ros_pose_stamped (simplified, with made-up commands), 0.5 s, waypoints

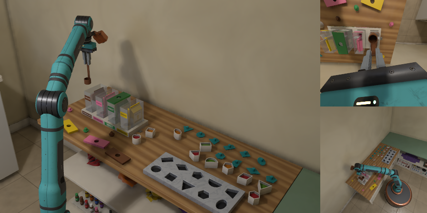R 477 538 348, -1 0 -100, -59 81 0, 13. Base. Camera -104 -1220 1103, 45 74 -50, 86 -51 2
pose: {position: {x: 0.4768, y: 0.5380, z: 0.3482}, orientation: {x: 0.309, y: -0.951, z: 0.000, w: 0.003}}
gripper: {position: 0.0131}
base: {forward: 0.0000, left: 0.0000, turn_left: 0.000}

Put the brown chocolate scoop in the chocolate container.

pose: {position: {x: 0.4926, y: 0.5509, z: 0.1947}, orientation: {x: 0.177, y: -0.984, z: 0.001, w: 0.000}}
gripper: {position: 0.0095}
base: {forward: 0.0001, left: 0.0000, turn_left: 0.000}
